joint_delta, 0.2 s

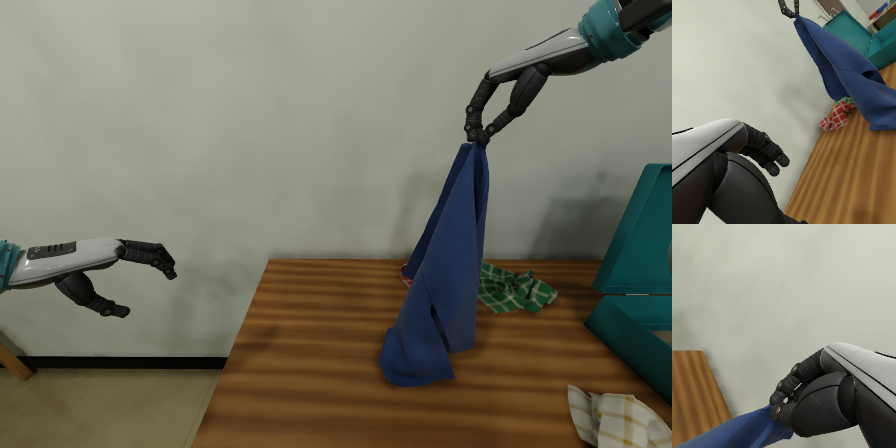R joints 104 31 -26 83 66 -105 8, 572 -232 512, 21 12 -97, 85 47 24, 0, tips 16 51 122, 23 62 125, 4 60 124. L joints 23 65 14 119 99 -67 -19, 469 308 293, 28 -30 -91, -63 66 -41, 66, tips 15 -7 125, 21 -87 125, 4 -87 125. Torso joints 248. Base. Head 0 29. Camera 184 0 569, 88 0 -48, 0 -100 0

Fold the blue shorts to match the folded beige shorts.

R513496517515497477509500t502522488i498484494m500493497 L496495532515502485510500t500500500i500500500 T477 B500500500
